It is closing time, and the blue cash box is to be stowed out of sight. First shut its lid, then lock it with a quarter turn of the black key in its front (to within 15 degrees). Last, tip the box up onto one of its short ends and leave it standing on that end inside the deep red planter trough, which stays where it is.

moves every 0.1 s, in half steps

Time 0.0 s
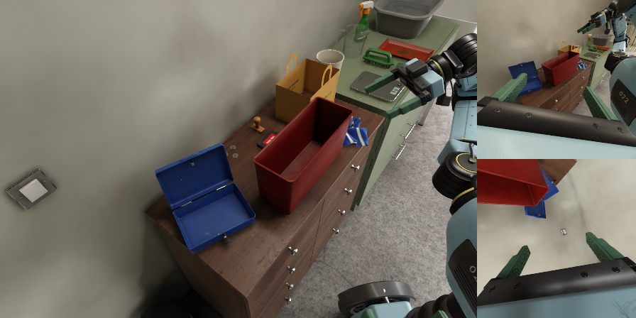C548 R573625404411543485512489401110e663657441 L547626285490524597595530503110e570680203

hold
R499498499
R494494495495496503500
R484484488489492506500
R475474480481488510500
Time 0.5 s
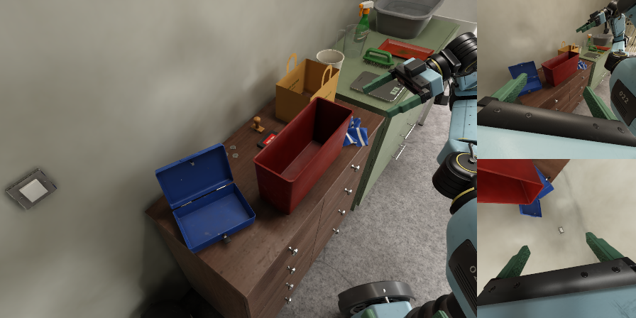C548 R570623402410539479516484403110e661658442 L547626285490524597595530503110e570680203

R466462472472482513500
R460450464464476516500
R454438459456472520500
R449426458449470519500e424506526
R446414455442468518500e408504525
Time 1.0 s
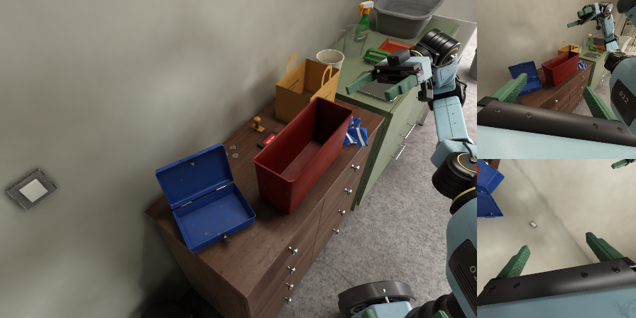C548 R558607392416511447542453423110e646658448 L547626285490524597595530503110e570680203

R444408455437466516500e405500520
R441404458434464514500e402496514
R440400462431462511500e396492506
R434402466428462506500
R427408467426464502500
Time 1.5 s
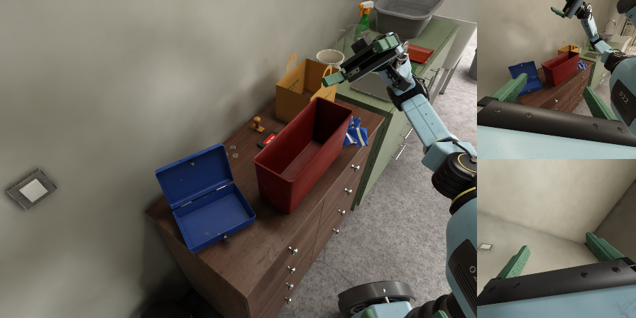C548 R541581381438464430565426481110e618657451 L547626285490524597595530503110e570680203

R422416468429466499500e387482480
R417426467432468496500e394476472
R417438464436470494500e399470463
R415452460440474492500e402470456
R417466458444478491500e412468451
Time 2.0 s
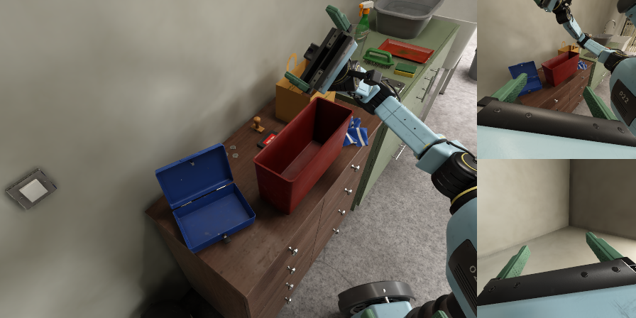C548 R519564371453429448557430543110e589651443 L547626285490524597595530503110e570680203

R422476455450480490500e420468448
R433484452457484491500e430468446
R441492453463488491500e439470446
R449498455467490492500e449474449
R461502460473492495500e459478456
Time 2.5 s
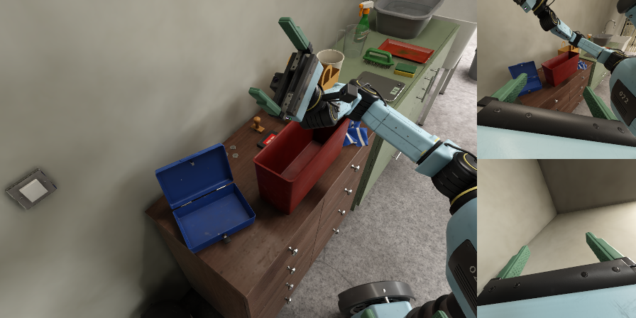C548 R503561358453417470544448573110e571643428 L547626285490524597595530503110e570680203

R470504465479494497500e466480459
R477504472483496498500e475484467
R485504478489498498500e481486473
R492502488493498499500e492494488
R498500496
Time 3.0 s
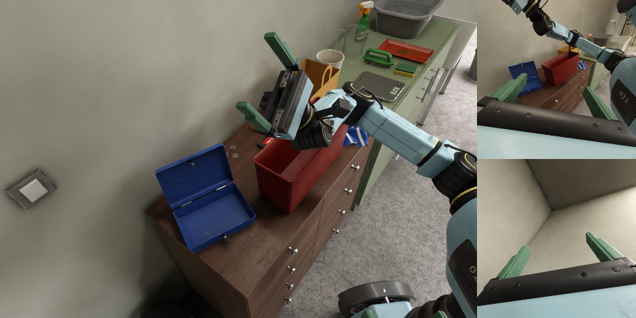C548 R498562352452415478541456580110e564639420 L547626285490524597595530503110e570680203

hold
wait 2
R497502500
R488504505497504497500
R474510511491508492500e487510488
R457518518485510487500e478524483
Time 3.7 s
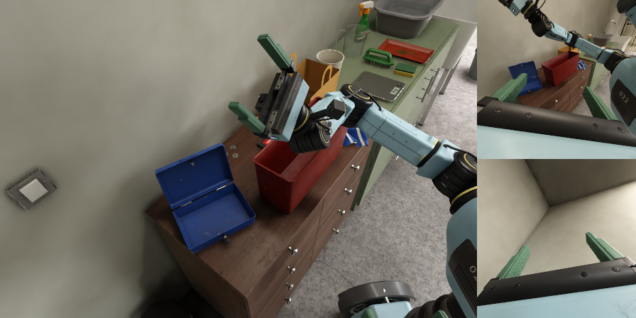C548 R495563353448416484543458580110e563640419 L547626285490524597595530503110e570680203

R439530529480514480500e472536478
R421548537477518472500e467542471
R405574544475522462500e465554467
R390602549475524453500e465562461
R380640551474524442500e466572457
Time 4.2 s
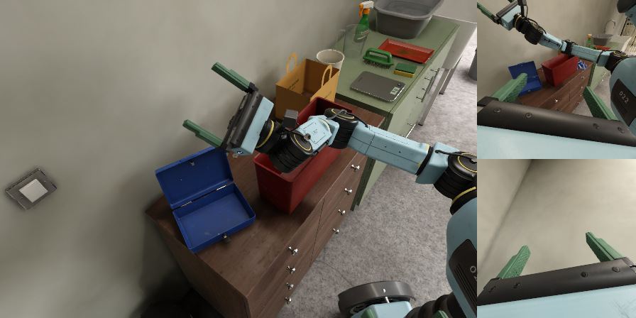C548 R470583365423438512544461581110e554652411 L547626285490524597595530503110e570680203

R380676551476522431500e467582452
R388714545478518422500e476594449
R400752534481512413500e484600449
R425772519482504409500e494598449
R456784504485496409500e503598452
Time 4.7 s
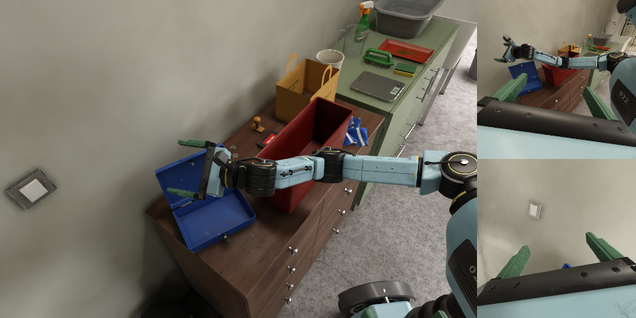C548 R444647374404512527518451585110e549677397 L547626285490524597595530503110e570680203

R489774501488494409500e509584454
R519750506493494408500e504560456
R541712502498490412500e505542459
R556680491498486421500e503532463
R561644482495482434500e502524470
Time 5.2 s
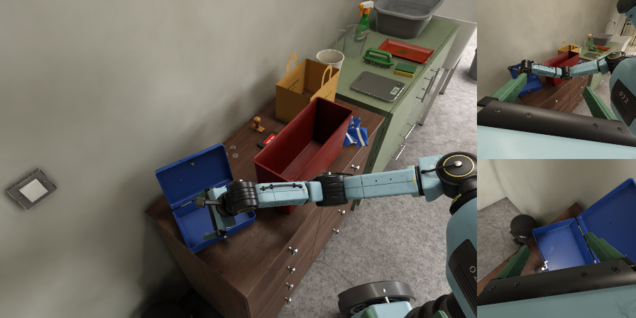C548 R453706373440578517472459587110e551693386 L547626285490524597595530503110e570680203

R554604481494484449500e501516477
R539566486495488466500e502510486
R519532490498494485500
R505510497500498494500
hold
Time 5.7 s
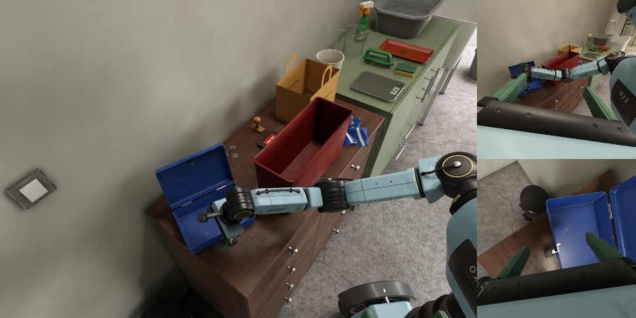C548 R460719370457589511457469585110e551696383 L547626285490524597595530503110e570680203

hold
hold
R491524498500498500460
R483548495500496500460
R480554498500496500460
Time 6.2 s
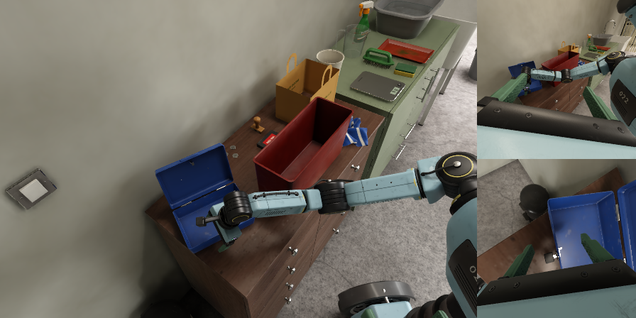C548 R457725370457590510456469584084e551696382 L547626285490524597595530503110e570680203

R480546501500498500460
R480540504499500501463
R482536502
R489522501
hold
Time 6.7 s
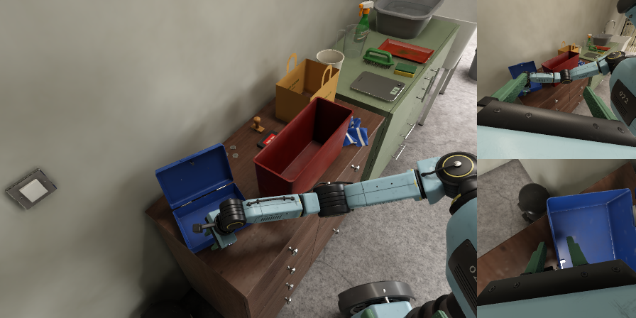C548 R453734370456589509455469584040e550695379 L547626285490524597595530503110e570680203

hold
hold
R499500501500500500495
hold
R500500500500500500495
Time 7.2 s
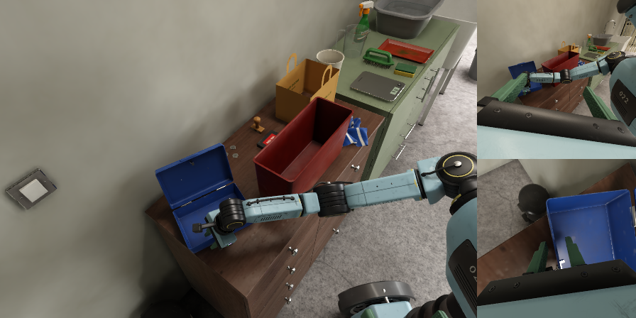C548 R453734370456589509455469584030e550695379 L547626285490524597595530503110e570680203

hold
R500500500500500500495
R500500500
R500500500500500500495
hold
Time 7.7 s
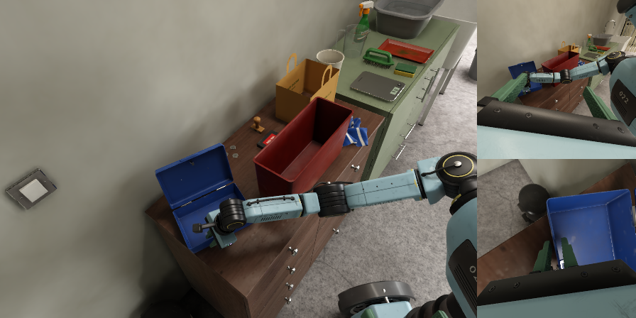C548 R453734370456589509455469584020e550695379 L547626285490524597595530503110e570680203

R500500500500500500495
hold
R500500500500500500495
hold
R500500500500500500497
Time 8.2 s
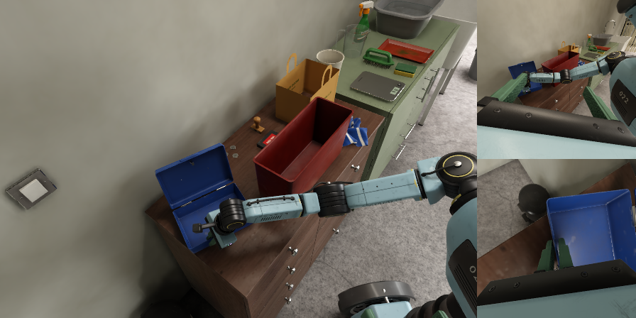C548 R453734370456589509455470584008e550695379 L547626285490524597595530503110e570680203

hold
R503500500503498500500
R515500489503492500500
R533498478503484500497
R550498464501478501505
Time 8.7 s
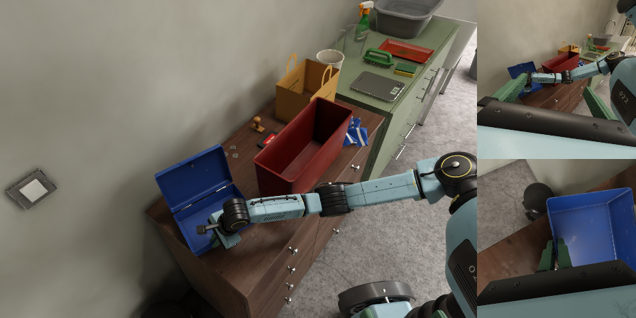C548 R457734367456590504449471581008e552698381 L547626285490524597595530503110e570680203

R563498457504474501500
R567498455506472502500
R567498455504472501500
R568498456503472500500
R568498456503472503500
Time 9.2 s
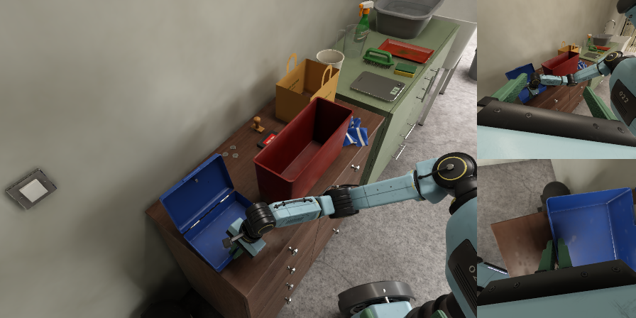C548 R474734357456590494430471565008e562711387 L547626285490524597595530503110e570680203

R566498459503472503500
R564498461501472501500
R557498465503476503500
R546498472503480503500
R530498481
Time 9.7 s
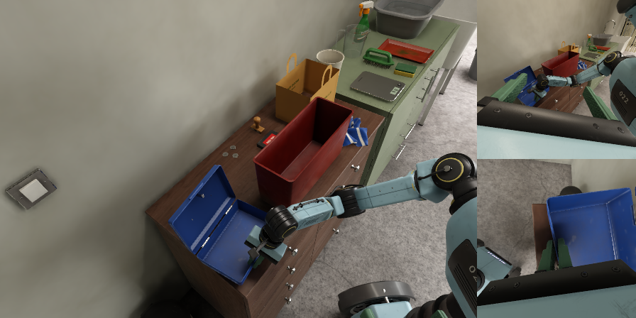C548 R488734349458589485418470549008e569718391 L547626285490524597595530503110e570680203

R512498489501494501500
hold
R500498497
R500498497503500503540
R500498497503500503540
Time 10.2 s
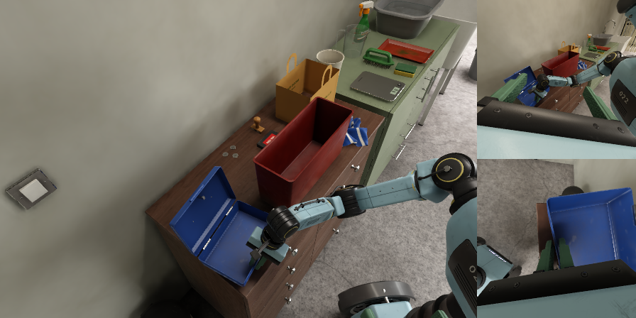C548 R489734348459590485418470548019e569718391 L547626285490524597595530503110e570680203

R500498497503500503540
R499500501
hold
hold
R501494501
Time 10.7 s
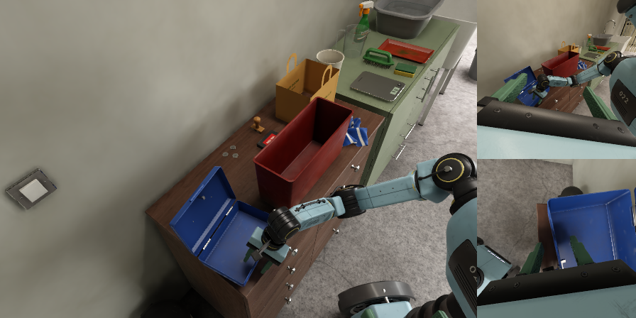C548 R489734348458590486418469548052e569718391 L547626285490524597595530503110e570680203

R513468506503500503500
R521438513506502505500
R504418520509502508500
R477410523513504509500
R455410524516504512500
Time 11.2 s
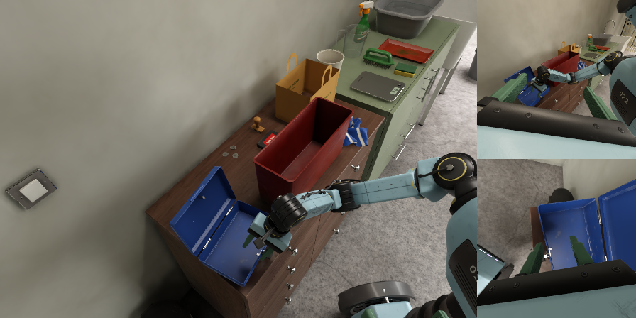C548 R488715352452587494421460547052e564712393 L547626285490524597595530503110e570680203

R442412523518504513500
R436410526518504513500
R434410527518506513500
R429416528516506515500
R425424533515504513500
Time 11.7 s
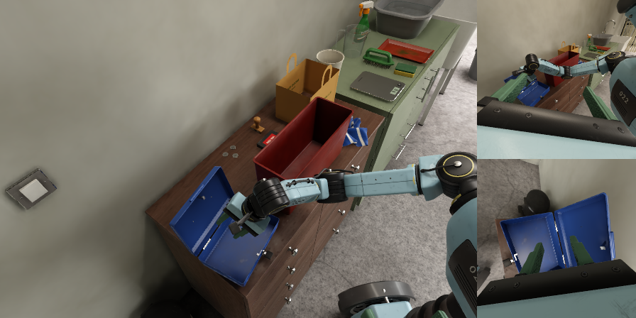C548 R470692360441580510429443542052e552694390 L547626285490524597595530503110e570680203

R417444542513502512500
R409464548510502509500
R405484552507502507500
R414494549
R444500533502500504500
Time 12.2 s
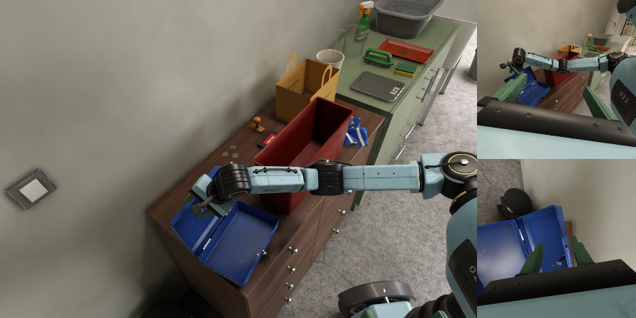C548 R447685372438576517433437539052e546677385 L547626285490524597595530503110e570680203

R478502513
hold
R499502501
hold
hold
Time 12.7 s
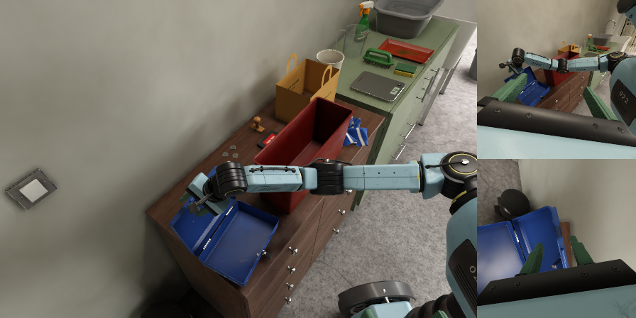C548 R446685373437575517434436539052e545675385 L547626285490524597595530503110e570680203

R507498504500502500500
R510502509
R489528512
R465554512
R462560506
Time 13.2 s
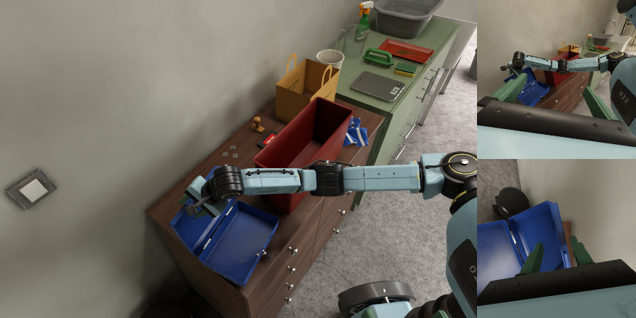C548 R442692376437576518434436539052e545677384 L547626285490524597595530503110e570680203

R477546499500502500500
R516516482503502500500
R550490467504502498500
R571488459503504497500
R574496456504504496500
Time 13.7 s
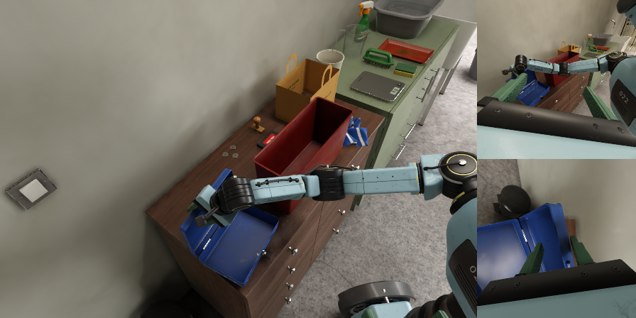C548 R452693369438575521435435540052e547683385 L547626285490524597595530503110e570680203

R573508457504504496500
R571514459504504498500
R570516460512504508500
R566518465519506517500
R556524470521506524500
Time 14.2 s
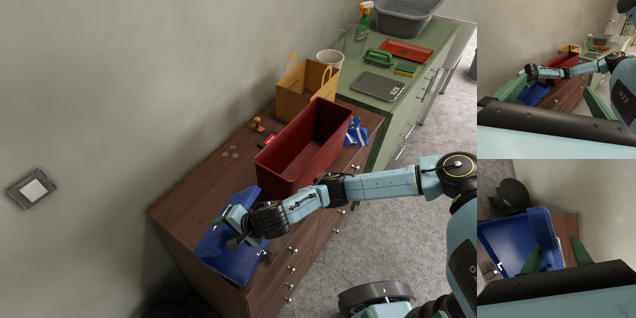C548 R469697358433567532442426535052e552695388 L547626285490524597595530503110e570680203

R547528475521506527500
R541530478521506527500
R537532479520506529500
R532538483522506530500
R529542486522504530500
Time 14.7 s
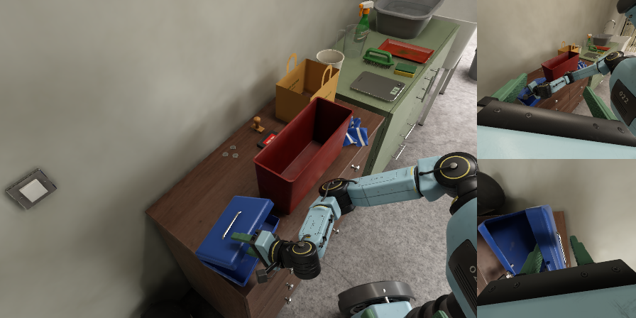C548 R479706353420539546466408520052e558706389 L547626285490524597595530503110e570680203

R526548486519504530500
R523548486519502530500
R519538488517502526500
R519524488514500523500
R527510484511500518500
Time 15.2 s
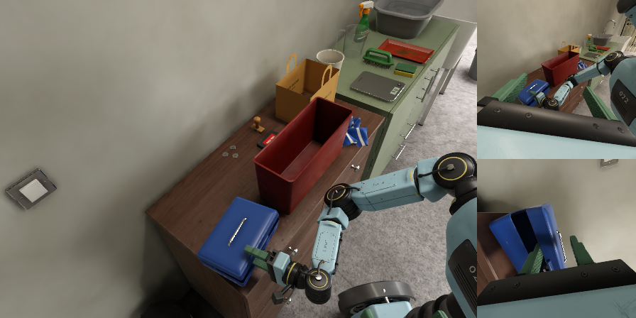C548 R485716349415511551491401505052e564714389 L547626285490524597595530503110e570680203

R537500479506500511500
R546496472503500508500
R553498470505500507500e524530482
R557512487504500504500e545546489
R557528508502500504500e561552503
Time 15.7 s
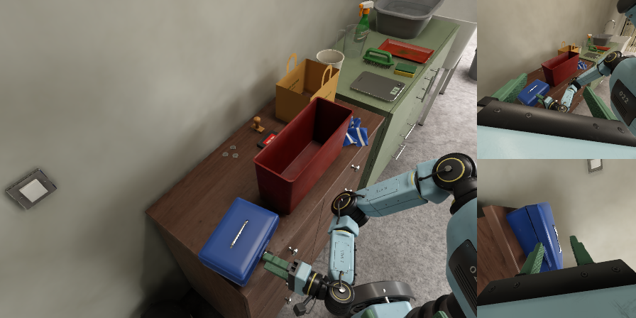C548 R499717344414503551497400502052e570721386 L547626285490524597595530503110e570680203

R551538524502502504500e569550513
R543544530e569544516
R533548532503500503500e555530525
R526548531
R514532520
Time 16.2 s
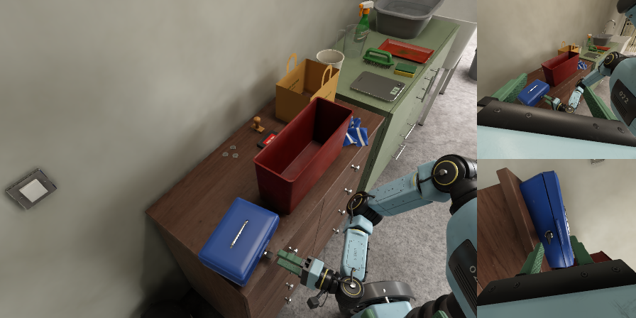C548 R509729352414500551499400500052e586731392 L547626285490524597595530503110e570680203

R505512507
R500502500
hold
hold
R500500500
R497500500500500500472
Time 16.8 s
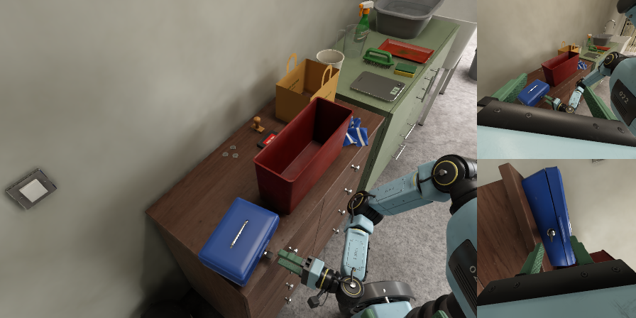C548 R509730352414500551499400500052e587731392 L547626285490524597595530503110e570680203

R485504505
R472510510500498500500
R468512512
R470512513
R470510516
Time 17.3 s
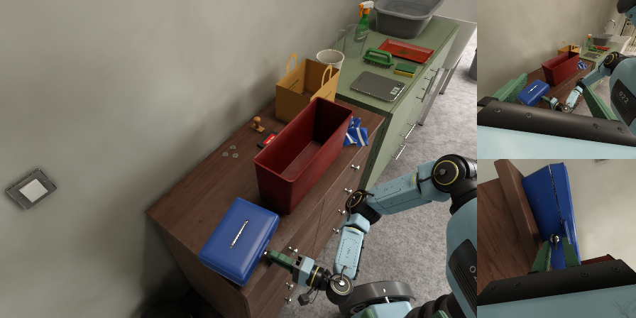C548 R502732355414500551500400500024e585730393 L547626285490524597595530503110e570680203

R473506516
R482504511
hold
hold
hold
R500500500500500500476
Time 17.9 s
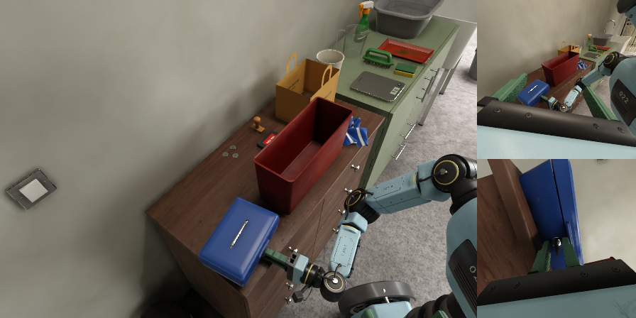C548 R498733357414501551499400500024e584729393 L547626285490524597595530503110e570680203

hold
hold
hold
R500500500495500503500
R501500499467500519500
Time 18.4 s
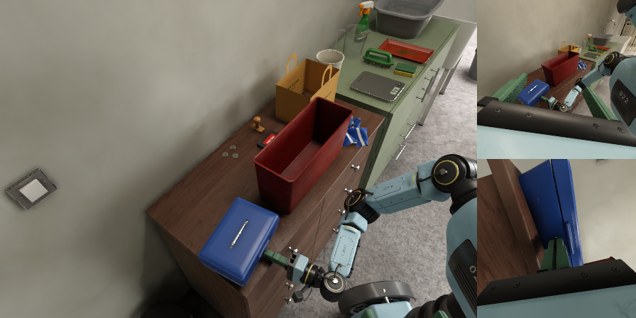C548 R498733357414500551500400501004e584729393 L547626285490524597595530503110e570680203

R500500500440500535500e514510494
R500500500427500543500
R500500500425500546500
R500500500425500546500
R500500500423500544500e518512489
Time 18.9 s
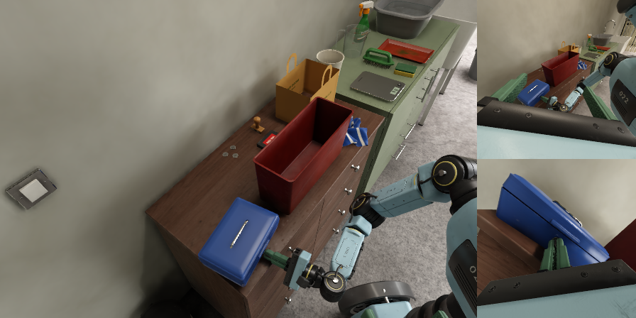C548 R498733357414500550534425557003e589733390 L547626285490524597595530503110e570680203

R500500500423500544500
R500500500425500546500
R500500500425500546500
R500500500429500541500e515508489
R500500500455500527500
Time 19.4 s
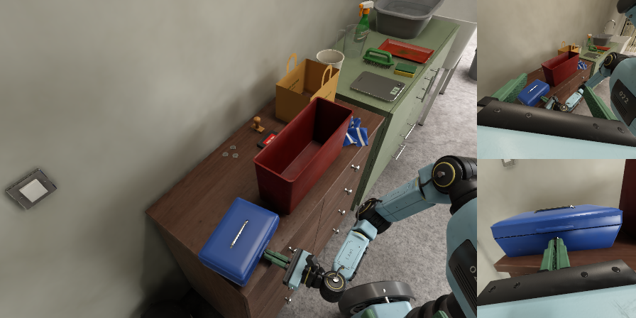C548 R498733357414500550550495586003e594735387 L547626285490524597595530503110e570680203

hold
hold
hold
R504500498495500503526
R508500497
R519500490
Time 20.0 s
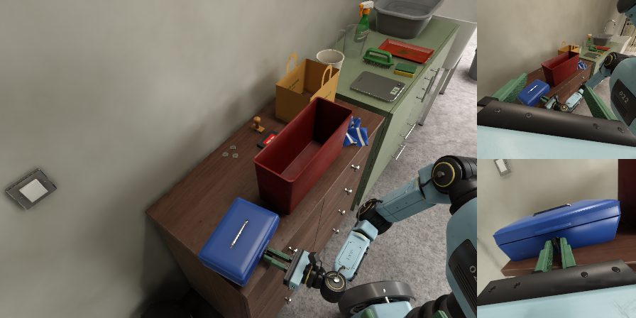C548 R499733356414500550550502586023e594736387 L547626285490524597595530503110e570680203

R529500483
R534500480
R533500481
R522500487
hold
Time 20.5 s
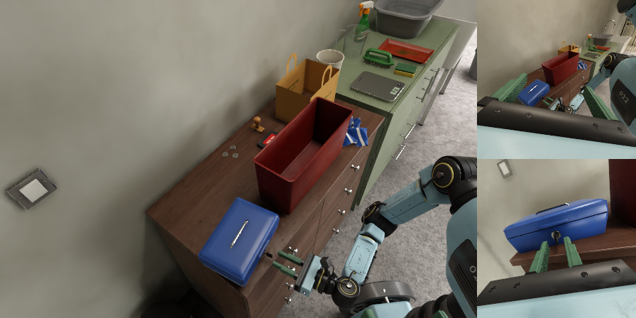C548 R507733352414500550550503586030e598738385 L547626285490524597595530503110e570680203

hold
hold
R500496500 L500496500
R500486500e496486502 L500486500e500486500
R499472501e496470502 L500474500e500474500
R499460501e497460500 L500460500e500460500
